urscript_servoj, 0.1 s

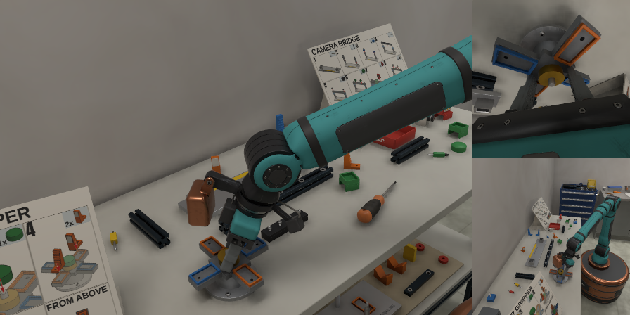R joints -60 6 104 -8 46 17, 448 623 69, 28 30 -91, -73 69 0, 53. Camera -116 944 620, 75 -47 -47, -57 -81 -9
servoj([-1.0429, 0.1132, 1.8162, -0.1316, 0.8028, 0.3022])
rq_move(133)

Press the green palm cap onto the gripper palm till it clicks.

servoj([-1.0443, 0.0962, 1.7889, -0.1271, 0.8463, 0.2961])
